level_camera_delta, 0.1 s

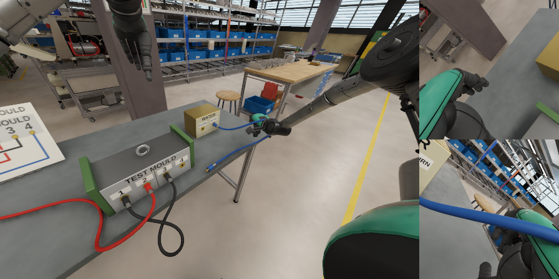R 240 402 612, 1 88 48, -16 -47 87, 22, tips 17 21 106, 17 73 108, 6 43 74, -10 41 66, -21 39 60. L -175 104 443, 0 100 0, 34 0 -94, 96, tips 15 12 123, 21 -106 124, 4 -106 125, -13 -107 122, -28 -104 102. Base. Camera 1313, 3 62 78, 100 -4 0

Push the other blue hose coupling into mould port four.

R504487463499500500497t500502500i500497500m500500500r500500500l500500500 L500500500500500500500 B500500500
